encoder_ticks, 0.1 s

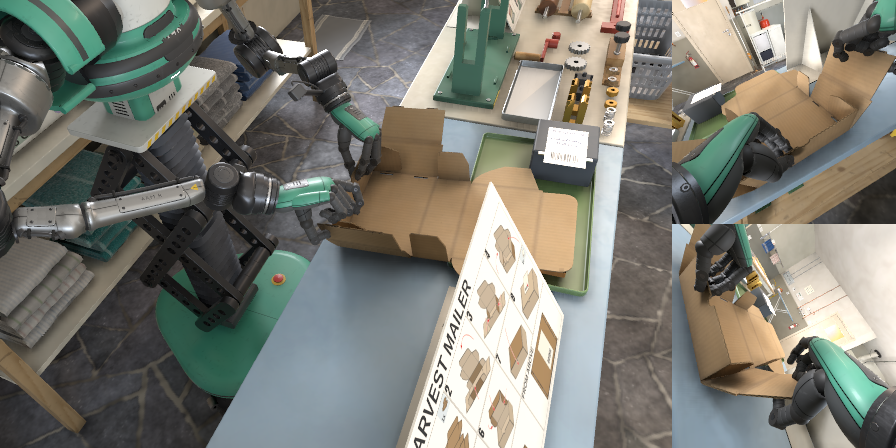R joints 55 70 -81 122 -2 -27 52, 495 -162 115, 57 1 -82, 60 68 43, 32, tips 15 14 108, 16 79 109, 6 44 74, -10 40 66, -21 39 60. L joints 8 19 -29 118 14 -67 38, 441 28 63, 4 -35 -93, -99 10 -9, 0, tips 17 -39 123, 22 -52 125, 4 -50 123, -12 -48 120, -28 -49 109. Torso joints 335. Base. Camera 778 -721 784, -32 61 -73, 92 39 -9
2672,2845,1131,3437,2020,1740,2643,32,15,14,108,16,79,109,6,44,74,-10,40,66,-21,39,60,2142,2268,1715,3395,2211,1286,2477,0,17,-39,123,22,-52,125,4,-50,123,-12,-48,120,-28,-49,109,335,0,0,2048

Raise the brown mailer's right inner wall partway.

2764,2807,1075,3450,2147,1715,2524,32,15,14,108,15,79,109,6,44,75,-10,40,67,-21,39,60,2141,2267,1714,3387,2212,1288,2476,0,20,-71,106,19,-32,115,4,-45,120,-12,-45,119,-28,-49,109,334,0,0,2048
